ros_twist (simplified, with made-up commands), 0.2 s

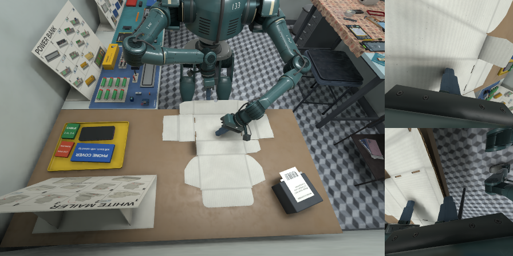R 339 -35 55, 31 10 -95, -95 1 -31, 0. L 524 2 16, 2 -56 -83, 1 -83 56, 0. Base. Camera 919 -165 726, -51 5 -86, 4 100 4

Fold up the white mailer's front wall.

right_twist: {linear: {x: 0.087, y: 0.004, z: 0.032}, angular: {x: 0.20, y: -0.54, z: -0.04}}
right_gripper: {position: 0.000}
left_twist: {linear: {x: 0.000, y: 0.000, z: 0.000}, angular: {x: 0.00, y: 0.00, z: 0.00}}
left_gripper: {position: 0.000}
cmd_vel: {linear: {x: 0.000, y: 0.000}, angular: {z: 0.00}}
